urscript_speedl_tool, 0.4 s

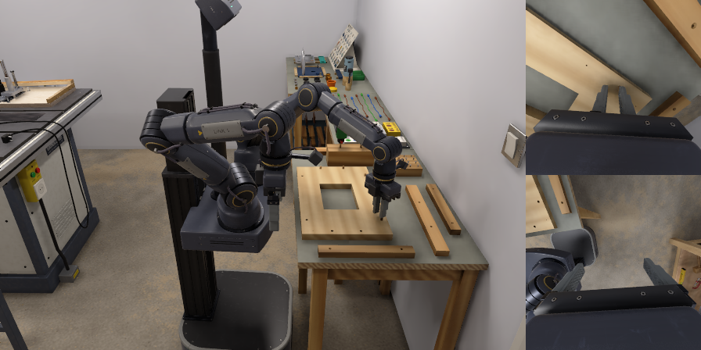R 20 538 782, 0 100 0, -10 0 -100, 110. L 363 760 1087, 2 100 0, 48 -1 -87, 20. Base. Camera 810, -1 49 87, 100 2 0

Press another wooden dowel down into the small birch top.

speedl(in_tool([-0.002, -0.001, -0.001, 0.00, 0.00, 0.00]), a=5) # right
rq_move(0) # right
speedl(in_tool([-0.001, -0.002, 0.024, 0.00, 0.00, 0.00]), a=5) # left
rq_move(208) # left
set_base([0.000, 0.000, 0.000])
